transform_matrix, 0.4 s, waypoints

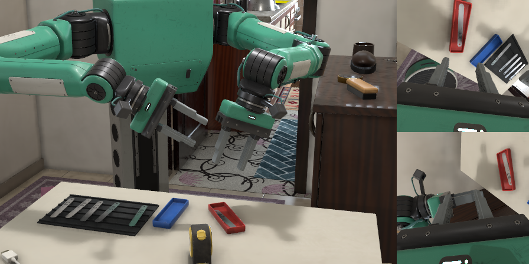R 683 -176 194, 47 74 -49, -14 -48 -87, 40. L 685 -96 116, -6 -36 -93, -16 -92 36, 50. Camera 1596 -636 514, -85 43 -30, 46 89 -1
right matrix: 0.873 -0.141 0.467 0.683 -0.473 -0.481 0.738 -0.176 0.121 -0.865 -0.486 0.194; gripper: 0.040
left matrix: 0.986 -0.158 -0.059 0.685 -0.169 -0.919 -0.358 -0.096 0.002 0.363 -0.932 0.116; gripper: 0.050

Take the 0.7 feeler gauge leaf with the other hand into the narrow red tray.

done
